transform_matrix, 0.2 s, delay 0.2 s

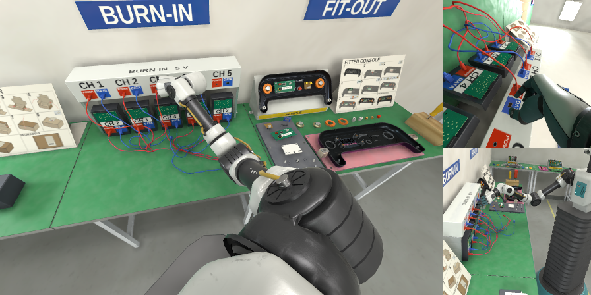R 686 -441 251, 69 -52 -50, 60 80 0, 14, tips 15 26 124, 15 67 126, 7 44 74, -10 40 66, -21 39 59. Base. Head -49 49. Camera 56 -64 688, 42 -49 -76, -75 -66 2
matrix: -0.398 0.605 0.690 0.686 0.301 0.796 -0.525 -0.441 -0.867 -0.001 -0.499 0.251; gripper: 0.014; thumb: 0.015 0.026 0.124; index: 0.015 0.067 0.126; middle: 0.007 0.044 0.074; ring: -0.010 0.040 0.066; little: -0.021 0.039 0.059
base: 0.000 0.000 0.000
head: -0.851 0.848

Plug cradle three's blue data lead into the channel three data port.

matrix: -0.449 0.605 0.658 0.612 0.343 0.796 -0.498 -0.377 -0.825 0.002 -0.565 0.261; gripper: 0.015; index: 0.015 0.067 0.125
